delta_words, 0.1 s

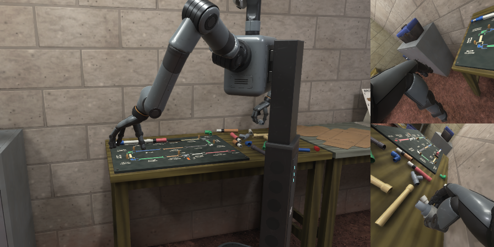R 497 459 2033, 1 100 0, -98 1 -18, 31, tips 16 21 124, 25 69 125, 6 69 124, -13 42 57. L -216 362 1171, 0 100 0, 94 0 -34, 96, tips 17 13 122, 29 -106 123, 6 -107 125, -18 -107 121. Base. Camera 543, 0 23 97, 100 0 0

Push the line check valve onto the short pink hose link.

R left 14 up 2 near 20 tipnear 1 ccw 9 close 14t504533489i499483494m500483493r500499500 L right 0 B500500500
